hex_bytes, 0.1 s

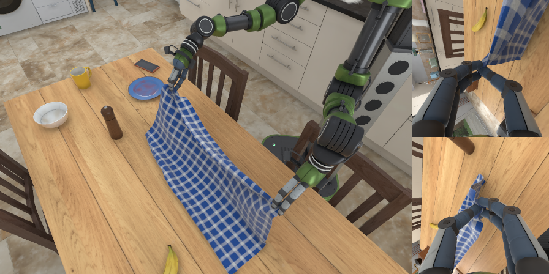R -125 632 776, -39 89 -23, 36 38 85, 0, tips 0 -6 145, 12 4 146, -12 5 146. L 196 632 288, -63 62 -48, 49 79 37, 0, tips 0 6 146, 12 -4 146, -12 -4 147. Camera 1640, 0 77 64, 100 0 0

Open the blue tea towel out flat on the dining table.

87D72A799863812838FFF8008008008008008008008008008126D483D87F80E7F9FFF800800800800800800800800800
